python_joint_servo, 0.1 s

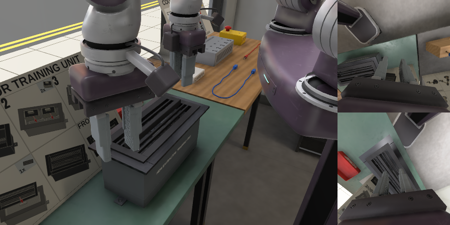R joints -34 18 22 113 1 28 -13, 333 -1 250, -2 0 -100, -73 69 1, 30. L joints 22 17 18 108 -1 37 -68, 391 328 288, -1 1 -100, 72 69 0, 34. Torso joints 821. Base. Camera 280 647 549, 11 -84 -52, -99 -15 4
right.servo_j([-0.598, 0.311, 0.375, 1.970, 0.016, 0.497, -0.230])
right.gripper.move(0.030)
left.servo_j([0.390, 0.302, 0.308, 1.884, -0.018, 0.651, -1.181])
left.gripper.move(0.034)
torso.move(0.821)
base.move(0.000, 0.000, 0.000)

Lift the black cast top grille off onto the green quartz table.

right.servo_j([-0.577, 0.340, 0.391, 1.953, 0.004, 0.463, -0.398])
left.servo_j([0.349, 0.370, 0.298, 1.810, 0.000, 0.659, -1.319])
